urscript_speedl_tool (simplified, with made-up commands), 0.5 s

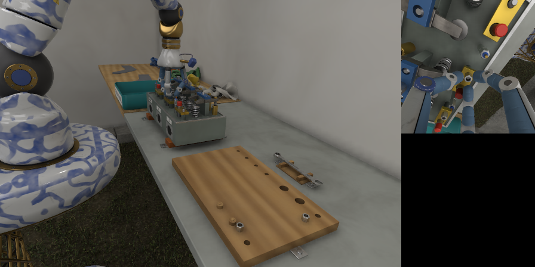R -91 228 837, 0 100 0, -92 0 -38, 18, tips 0 -17 146, 15 8 147, -14 8 146. Base. Camera 354, 2 41 91, 100 -4 0

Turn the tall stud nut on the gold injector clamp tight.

speedl(in_tool([0.000, -0.001, 0.004, 0.00, 0.00, -0.29]), a=5)
rq_move(224)
set_thumb([0.000, 0.002, 0.000])
set_index([-0.004, -0.001, 0.001])
set_middle([0.000, 0.000, 0.000])
set_base([0.000, 0.000, 0.000])
